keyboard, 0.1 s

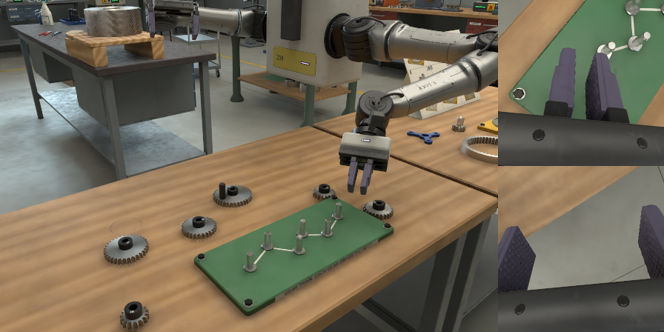R -189 138 1076, 3 89 -45, -96 -10 -26, 94. L 212 384 718, -30 61 -73, -92 0 39, 14. Base. Camera 493, 0 43 90, 100 1 0

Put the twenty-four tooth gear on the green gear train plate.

L> d7 f4 w8 z40
